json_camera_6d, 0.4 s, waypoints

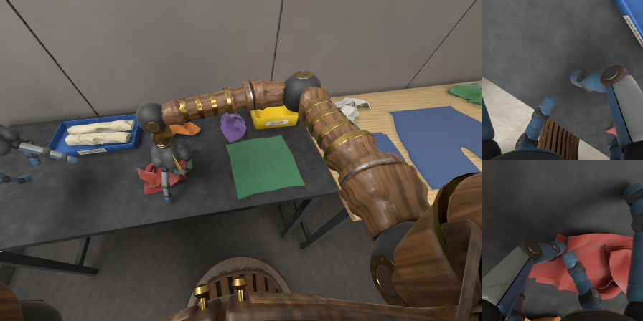R -242 47 741, 0 58 81, -98 -15 11, 0, tips 0 -9 179, 116 0 177, 0 10 179, -119 0 176. L -685 29 604, 0 59 81, -17 -80 58, 40, tips 0 30 179, 146 0 157, 0 -30 179, -146 0 158. Base. Head -10 54. Camera 649, 0 -59 -81
{"right": {"position": [-0.242, 0.047, 0.741], "rotation": [-0.180, 0.799, -0.574, -0.984, -0.146, 0.106], "gripper": 0.000, "thumb": [0.000, -0.009, 0.179], "index": [0.116, 0.000, 0.177], "middle": [0.000, 0.010, 0.179], "ring": [-0.119, 0.000, 0.176]}, "left": {"position": [-0.685, 0.029, 0.604], "rotation": [-0.986, 0.135, -0.102, -0.169, -0.797, 0.579], "gripper": 0.040, "thumb": [0.000, 0.030, 0.179], "index": [0.146, 0.000, 0.157], "middle": [0.000, -0.030, 0.179], "ring": [-0.146, 0.000, 0.158]}, "base": [0.000, 0.000, 0.000], "head": [-0.172, 0.942]}

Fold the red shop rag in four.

{"right": {"position": [-0.242, 0.039, 0.728], "rotation": [-0.193, 0.794, -0.577, -0.981, -0.154, 0.116], "gripper": 0.000, "thumb": [0.000, 0.003, 0.172], "index": [0.116, 0.000, 0.177], "middle": [0.000, -0.007, 0.169], "ring": [-0.118, 0.000, 0.176]}, "left": {"position": [-0.685, 0.029, 0.605], "rotation": [-0.986, 0.135, -0.101, -0.169, -0.800, 0.576], "gripper": 0.040, "thumb": [0.000, 0.030, 0.179], "index": [0.146, 0.000, 0.157], "middle": [0.000, -0.030, 0.179], "ring": [-0.146, 0.000, 0.157]}, "base": [0.000, 0.000, 0.000], "head": [-0.172, 0.942]}
